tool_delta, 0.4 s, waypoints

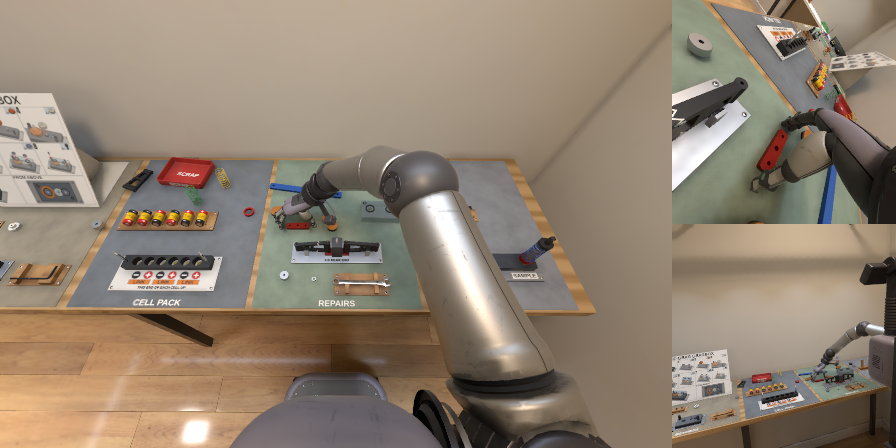R -107 608 408, 0 100 0, -100 0 1, 81, tips 12 -6 104, 20 84 105, 5 90 105, -8 34 53. Base. Head 0 56. Camera 620, 0 83 56, 100 0 0

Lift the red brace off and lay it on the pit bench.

R500500490500500500499t500500500m501498500r500500502 B500500500 E500499
